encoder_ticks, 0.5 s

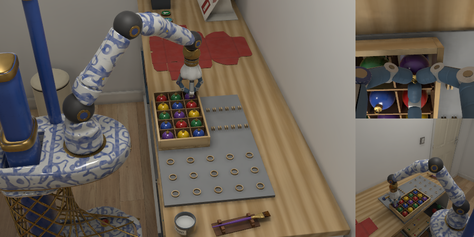R joints -22 32 8 93 -5 56 65, 493 232 66, -1 0 -100, 84 -54 -1, 7, tips 0 -12 133, 10 5 133, -10 5 132. Torso joints 499. Base. Camera 254 -1313 1191, 9 77 -63, 99 -12 0
1799,2417,2145,3108,1988,2681,2787,7,0,-12,133,10,5,133,-10,5,132,499,0,0,2048

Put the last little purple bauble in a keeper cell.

1799,2417,2145,3109,1988,2680,2787,16,0,-18,133,14,9,133,-15,8,133,499,0,0,2048
